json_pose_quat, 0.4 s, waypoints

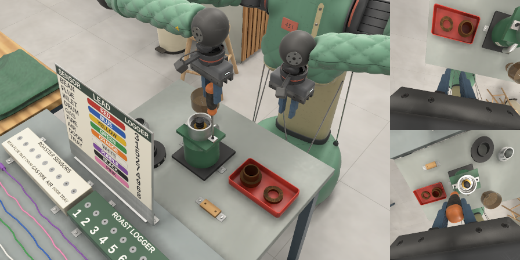R 689 -36 296, 1 0 -100, -24 -97 0, 29. L 568 135 222, 0 0 -100, -17 -99 0, 22. Camera 1343 394 989, -55 -42 -72, -56 83 -5
{"right": {"position": [0.689, -0.036, 0.296], "rotation": [0.001, -0.992, 0.123, -0.003], "gripper": 0.029}, "left": {"position": [0.568, 0.135, 0.222], "rotation": [0.002, 0.997, -0.083, 0.001], "gripper": 0.022}}

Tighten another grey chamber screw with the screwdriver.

{"right": {"position": [0.691, -0.034, 0.293], "rotation": [-0.001, -0.830, 0.558, 0.000], "gripper": 0.023}, "left": {"rotation": [0.001, 0.997, -0.083, 0.001]}}
